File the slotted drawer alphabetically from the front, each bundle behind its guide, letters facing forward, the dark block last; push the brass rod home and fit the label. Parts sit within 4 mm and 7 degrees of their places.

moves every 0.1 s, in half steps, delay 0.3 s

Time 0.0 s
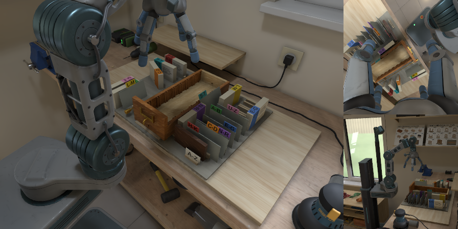C541 R495568397500600500417500556160t500407658i593500658m500593658r407500658e457540347

hold
Rt500508504i496500502m500496502r504500502
Rt500540511i480500508m500480508r520500508
Rt500574508i455500511m500455511r545500511
Rt500598489i443500509m500443509r557500509
Rt500585474i448500503m500448503r552500503
Rt500550477i468500499m500468499r532500499
Ri489500499m500489499r511500499
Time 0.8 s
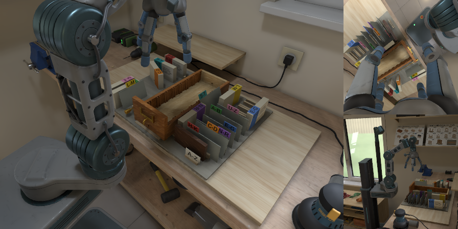C541 R495568397500600500417500556089t500459669i567500667m500567667r433500667e457540347

Rt500507495i498500499m500501500r502500499
Rt500498501i496500493m500489493r504500493
Rt500488507i488500478m500487477r512500478
Rt500480509i493500462m500484460r507500462
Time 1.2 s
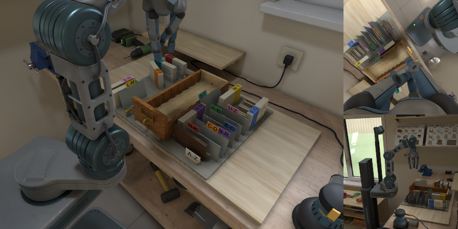C541 R495568397500600500417500556000t500521648i528500668m500533669r472500668e457540347

Rt500483508i497500465m500493461r503500465
Rt500489504i503500475m500494473r497500475
Rt500493502m500501486
Rt500496501i502500494m500501494r498500494
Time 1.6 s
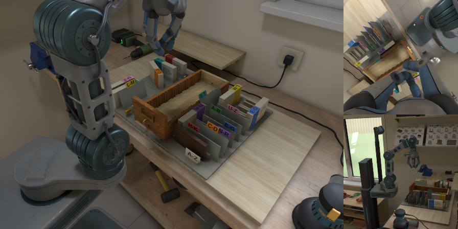C541 R495568397500600500417500556000t500509654i518500644m500524647r482500644e457540347

Rt500496501m500498498
Rt500491501m500495502
Rt500491501m500495502
Rt500491500m500495502
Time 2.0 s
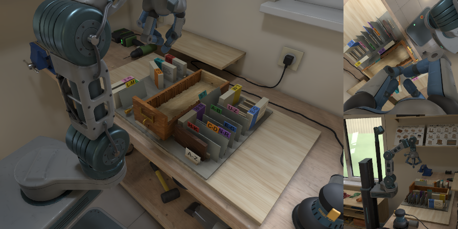C541 R495568397500600500417500556003t500500657i520500625m500521626r480500625e457540347

Rt500491499m500494502
Rt500491499m500494502
Rt500491500m500494501
Rm500494501
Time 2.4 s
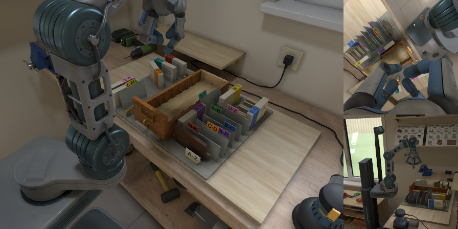C541 R495568397500600500417500556007t500490658i521500624m500516628r479500624e457540347

Rm500494501
Rm500494501
Rm500494501
Rm500494501
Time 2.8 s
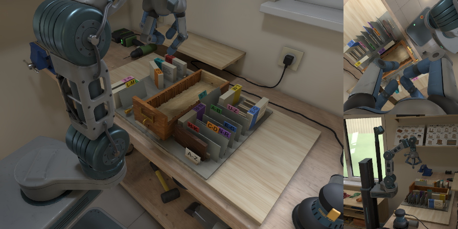C541 R495568397500600500417500556010t500481657i521500624m500509630r479500624e457540347

Rm500495501
Rm500497502
R500494500m500500503
R500482500m500501504e500482500
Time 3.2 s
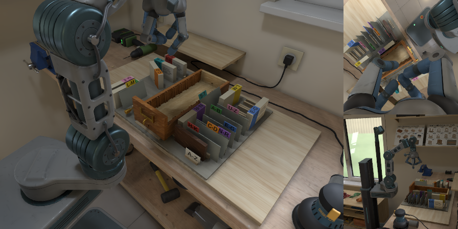C541 R495568397500600500417500556003t500480657i521500624m500502631r479500624e457540347

R500472500m500502505e499468498
R500472500m500502505e499466498
R500482500m500502505e499480498
R500494500m500502505e500494500
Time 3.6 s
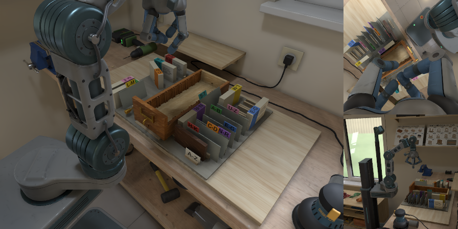C541 R495566397500600500417500556002t500480657i521500624m500501635r479500624e457536347

Rm500503505
Rm500503505
Rm500504505
Rm500504505
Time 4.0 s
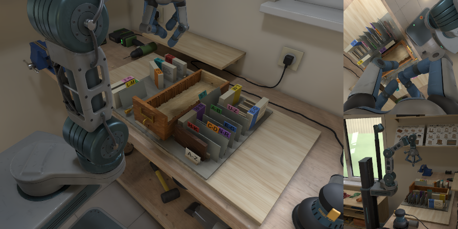C541 R495563397500600500417500556005t500480657i521500624m500504641r479500624e457534347

Rm500504504 B506500499
Rm500504504 B517500497
Rm500504504 B526500496
Rm500504504 B525500496
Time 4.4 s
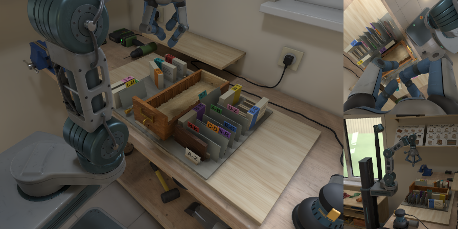C541 R495563397500600500417500556009t500480657i521500624m500508646r479500624e457534348

Rm500504504 B513500498
Rm500504504
Rm500504504
Rm500504503
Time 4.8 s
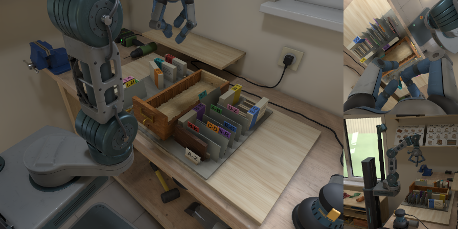C541 R502563405500600500418500557013t500480657i521500624m500513651r479500624e463534355

Rm500504503
hold
Rm500502502
hold
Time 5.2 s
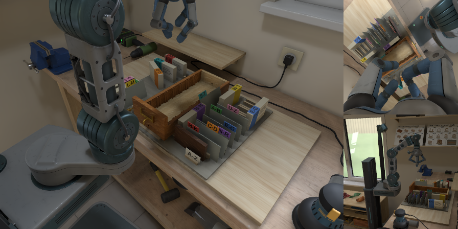C541 R501563404500600500418500557018t500480657i521500624m500517655r479500624e463534355

hold
hold
R510514497513512490500
R519528493525526483500
R523532489528534484500
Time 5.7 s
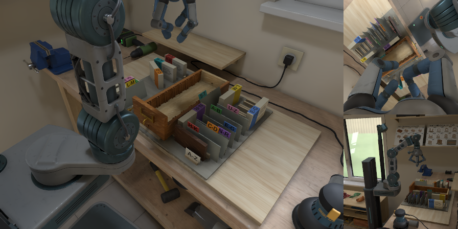C541 R501563404500600500418500557021t500480657i521500624m500520658r479500624e463534355

R525534492523536489500
R526538497521536492500
R528532493518532494500e503498450
R524522490511526498500e518494455
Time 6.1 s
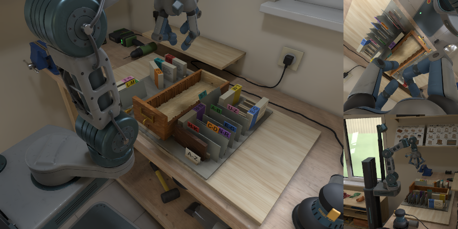C541 R506569403512598516432497574021t500480657i521500624m500520658r479500624e455534343

R518520494506520503500e515496470
R509520499505518504500e508502486
R508518502506518506500
R512520500506518506500
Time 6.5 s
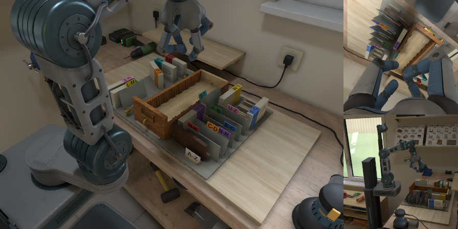C541 R512575401517596521449491585021t500480657i521500624m500520658r479500624e457534335

R514520496506518506500
R519528496504526507500
R534548494499544510500
R549566492496560514500
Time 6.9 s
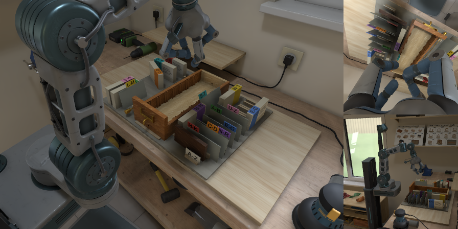C541 R514579401517596522461486591021t500480657i521500624m500520658r479500624e458534334

R555570491496566516500
R557570490498566517500
R557572490498568517500
R554572489497568515500
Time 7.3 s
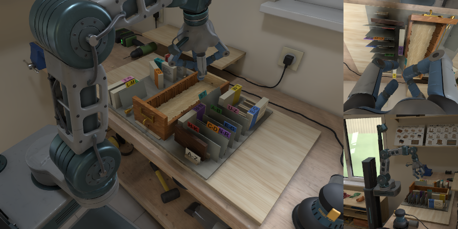C541 R523592400514598515501485599021t500480657i521500624m500520658r479500624e463535339

R551570491494566513500
R546562492494558513500
R536548495493544511500
R523532496493528508500
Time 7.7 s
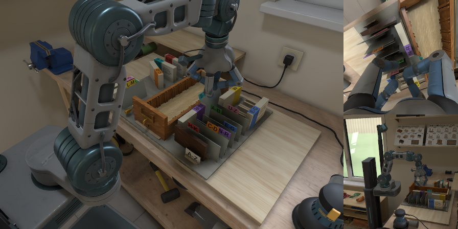C541 R535607397507600506550491586021t500480657i521500624m500520658r479500624e474539347

R509514499498514504500
hold
hold
hold
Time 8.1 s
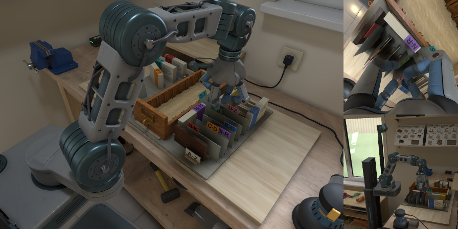C541 R540615396501600502570498572021t500480657i521500624m500520658r479500624e482542352

R500512500497498502500e506510503
R500524500
R501528502498500501500
R500524500
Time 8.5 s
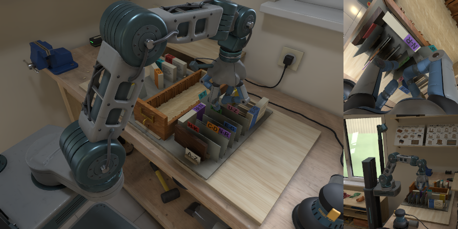C541 R540616396501600501569499572021t500480657i521500624m500520658r479500624e482543353

R500514500
hold
R500500500
hold
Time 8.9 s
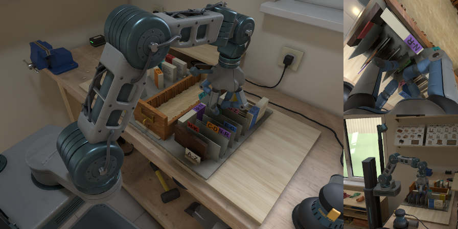C541 R540621396500600500569500572021t500480657i521500624m500520658r479500624e483544353

Rt500511500m500494500
hold
Rt500510499m500493500
Rm500492499
Rm500493498
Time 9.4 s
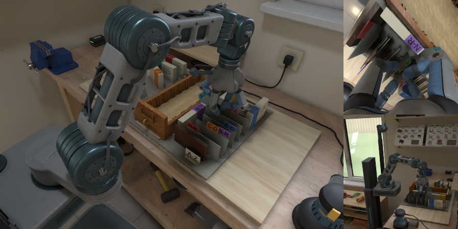C541 R540621396500600500569500572010t500488658i521500624m500516658r479500624e483544353

hold
Rt500501500m500495498
Rt500502499m500493497
Rt500503499m500491497
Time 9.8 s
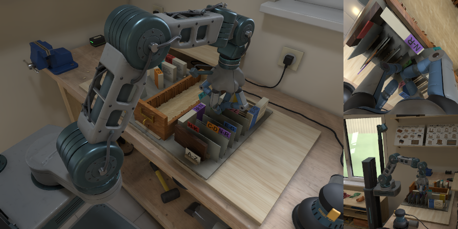C541 R540621396500600500569500572000t500491657i521500624m500510657r479500624e483544353

Rt500504498m500490496
Rt500505498m500490495
Rt500506497m500490494
hold
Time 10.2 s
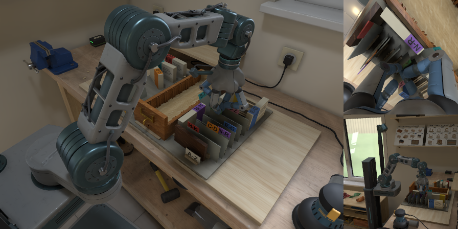C541 R540621396500600500569500572000t500491657i521500624m500508657r479500624e483544353

R500496500
R496474498502500496500
R493448495506500494500
R489416493507500492500
R490400492507500489500
R490412494507500489500
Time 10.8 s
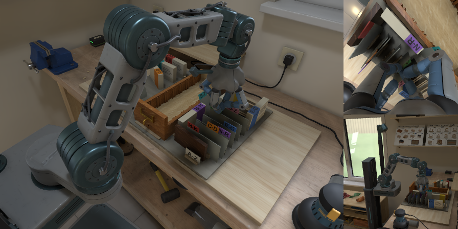C541 R540617396502600501569498572000t500491657i521500624m500508657r479500624e481542351

R492436493508500490500
R495466496
hold
R500500500500500500500
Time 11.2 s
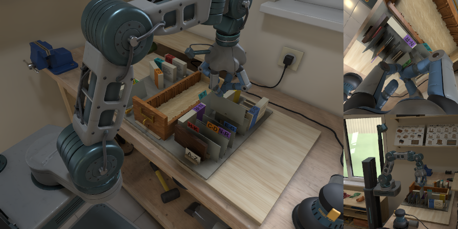C541 R538598395510599507569488572000t500491657i521500624m500508657r479500624e473538346

hold
R498500501
R487496510
R454488529499500503500
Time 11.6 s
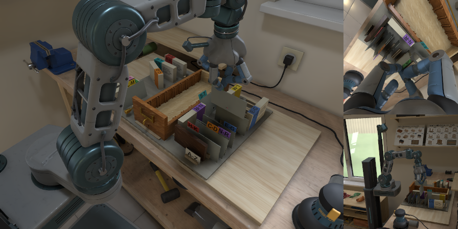C541 R537596394511599509568486571000t500491657i521500624m500508657r479500624e473538345

R411480545498500508500
R370474555496500509500
R344472550494500510500
R334474532493500511500
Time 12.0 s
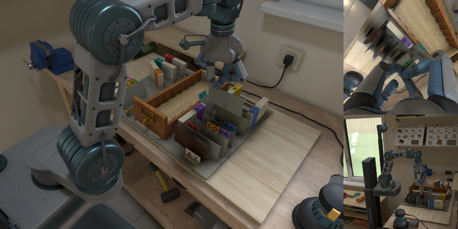C541 R531594398510599509569487571000t500491657i521500624m500508657r479500624e469536345

R345478512492500510500
R370484495491500508500
R404488487491500505500
R445492488
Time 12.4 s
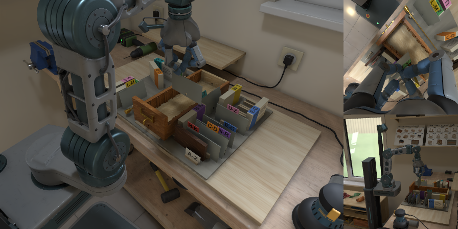C541 R498589407503600505569494572000t500491657i521500624m500508657r479500624e460534341

R478494494497500502500
hold
hold
hold
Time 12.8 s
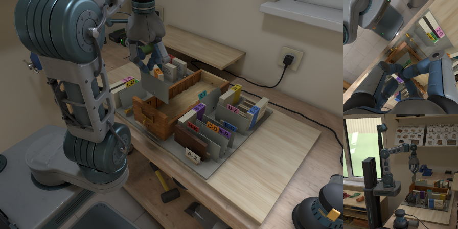C541 R481587404500600501569499572000t500491657i521500624m500508657r479500624e458534337

R495514491513500495500
R494532482523500489500
R500548488513500490500
R509562511493500495500
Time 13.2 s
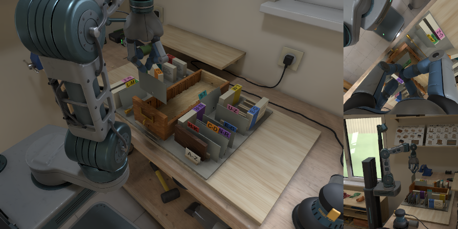C541 R480587404500600501569499572000t500491657i521500624m500508657r479500624e457534334

R511562526483500498500
R506548522483500498500
R503524510
R501508506
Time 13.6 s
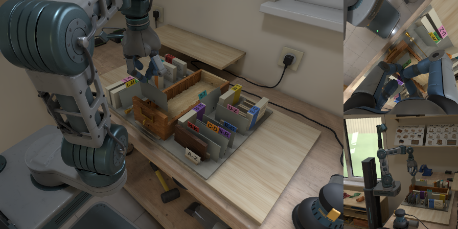C541 R481599404506600505569493572000t500491657i521500624m500508657r479500624e457534334

R500500500500500500500
hold
hold
R495502496497500499500
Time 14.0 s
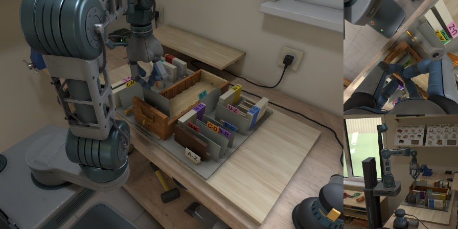C541 R482603407506600499569497572000t500491657i521500624m500508657r479500624e459534339

R488502491495500496500
R482502489495500496500
R485502490495500496500
R492504493
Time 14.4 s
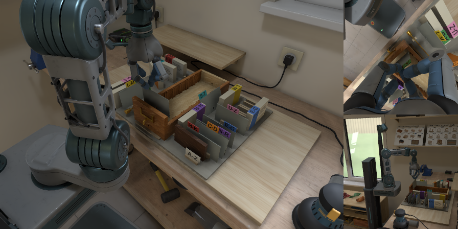C541 R481604406507600498569497572000t500491657i521500624m500508657r479500624e459534339

R496506498
R498510501
R497514502
R496516505
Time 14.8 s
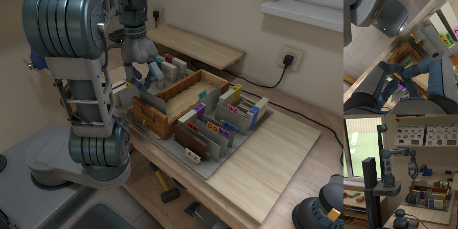C541 R478604404509599495569497572000t500491657i521500624m500508657r479500624e459534338

R496516505
R502518503501500502500
R509518499502500503500
R513518499503500505500
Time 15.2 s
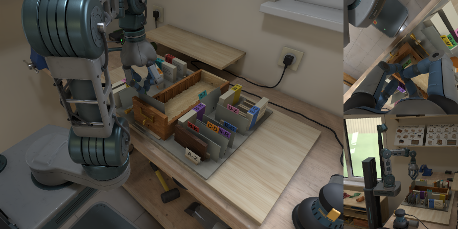C541 R478607405509599495569497572000t500491657i521500624m500508657r479500624e459534339

R512518500503500505500
R507518500503500505500
R503518498501500506500
R502514496503500505500
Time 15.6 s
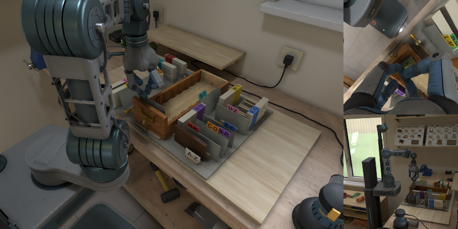C541 R479611405507600496569498572000t500491657i521500624m500508657r479500624e459534339

R503510498502500503500
R502506499
hold
hold
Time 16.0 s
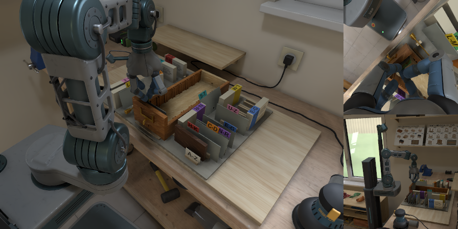C541 R480615404503600498569500572000t500491657i521500624m500508657r479500624e458534339

hold
Rt500493500m500507500
Rt500490499
Rt500491499
Rt500490500m500506500
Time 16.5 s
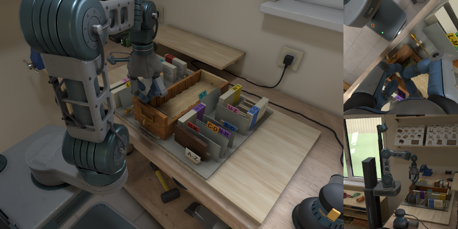C541 R480616404502600498569500572000t500491657i521500624m500508657r479500624e458534339

Rt500500501m500506500
Rt500504501m500505501
Rt500509501
Rt500509501
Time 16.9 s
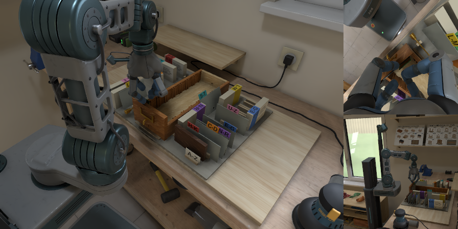C541 R480616404502600498569500572017t500480656i521500624m500516657r479500624e458534339

Rt500509500
R500502500t500507500
Rt500502500
Rt500496500
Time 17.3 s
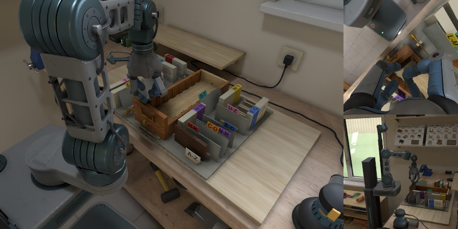C541 R480615404502600498569500572009t500491658i521500624m500519658r479500624e458534339

R500496500501500502500t500493500
R502484499502500503500t500493500m500501500
R509472495505500504500t500492500
R525476488t500497500
